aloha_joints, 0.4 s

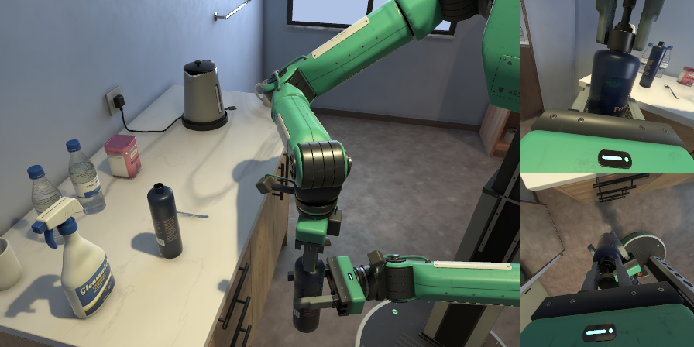R joints 40 41 -53 105 -124 98 110, 535 -231 310, -2 1 -100, -87 -49 1, 30. L joints 24 -4 -74 60 -100 -31 -53, 552 -245 220, 77 -64 0, -64 -77 0, 55. Torso joints 919. Camera 951 36 850, -59 -56 -58, -69 73 0
[0.423, -0.070, -1.294, 1.052, -1.737, -0.539, -0.932, 0.50, 0.699, 0.710, -0.917, 1.832, -2.160, 1.717, 1.922, 0.27, 0.919]

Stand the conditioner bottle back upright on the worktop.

[0.413, -0.075, -1.281, 1.054, -1.729, -0.549, -0.958, 0.45, 0.680, 0.697, -0.891, 1.833, -2.187, 1.747, 2.111, 0.22, 0.919]
